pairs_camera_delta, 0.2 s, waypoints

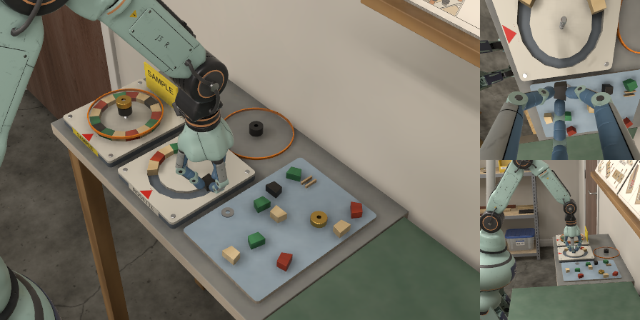R -53 39 1284, 5 70 71, 100 -7 0, 16, tips 0 -18 147, 15 10 146, -10 5 144. Base. Camera 1002, -1 -72 -69

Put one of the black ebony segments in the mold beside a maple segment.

position x=+2 y=-39 z=+59 rotation rx=+2.1 ry=-2.1 rz=-5.0 grip=-15 thumb thumb_x=+0 thumb_y=+5 thumb_z=-2 index index_x=-4 index_y=-6 index_z=-2 middle middle_x=+0 middle_y=+0 middle_z=+0
